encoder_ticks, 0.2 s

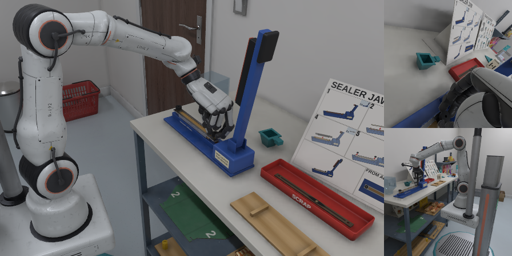R joints -19 4 111 -61 71 74, 583 53 77, 0 0 -100, 59 -81 1, 15, tips 21 48 176, 34 84 178, 9 85 177, -15 60 79, -31 60 72. Torso joints 354. Base. Camera 98 -782 670, 37 77 -52, 90 -43 1
1830,2091,3312,1348,2855,2886,15,21,48,176,34,84,178,9,85,177,-15,60,79,-31,60,72,354,0,0,2048

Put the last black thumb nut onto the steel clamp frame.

1814,2153,3240,1318,3004,2966,0,23,63,172,33,77,175,8,78,174,-15,61,79,-31,60,72,354,0,0,2048
